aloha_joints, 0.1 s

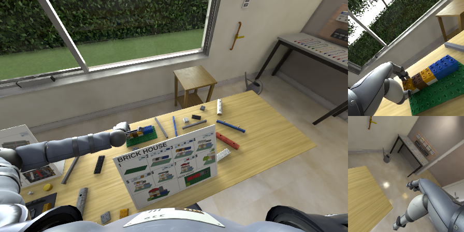R joints -7 125 -9 68 111 -55 29, 477 -698 487, 0 0 -100, 69 -72 0, 96, tips 15 -12 123, 21 106 124, 4 106 125, -13 107 122, -28 104 102. L joints 48 55 -88 109 6 -70 101, 502 276 52, 13 5 -99, -92 -37 -14, 25, tips 13 -26 124, 24 -66 125, 7 -67 125, -10 -43 55, -22 -42 51. Torso joints 773. Base. Head 0 52. Camera 126 0 698, 62 0 -78, 0 -100 0
[0.836, 0.953, -1.540, 1.909, 0.112, -1.230, 1.768, 0.26, 0.013, -0.026, 0.124, 0.024, -0.066, 0.125, 0.007, -0.067, 0.125, -0.010, -0.043, 0.055, -0.022, -0.042, 0.051, -0.130, 2.181, -0.153, 1.187, 1.943, -0.964, 0.503, 1.00, 0.015, -0.012, 0.123, 0.021, 0.106, 0.124, 0.004, 0.106, 0.125, -0.013, 0.107, 0.122, -0.028, 0.104, 0.102, 0.773, 0.000, 0.000, 0.000, 0.001, 0.900]

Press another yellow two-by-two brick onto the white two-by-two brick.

[0.830, 0.945, -1.540, 1.898, 0.098, -1.227, 1.776, 0.11, 0.018, -0.065, 0.106, 0.021, -0.047, 0.118, 0.005, -0.047, 0.116, -0.011, -0.044, 0.055, -0.022, -0.042, 0.051, -0.131, 2.181, -0.153, 1.187, 1.943, -0.963, 0.503, 1.00, 0.015, -0.012, 0.123, 0.021, 0.106, 0.124, 0.004, 0.106, 0.125, -0.013, 0.107, 0.122, -0.028, 0.104, 0.102, 0.773, 0.000, 0.000, 0.000, 0.000, 0.900]
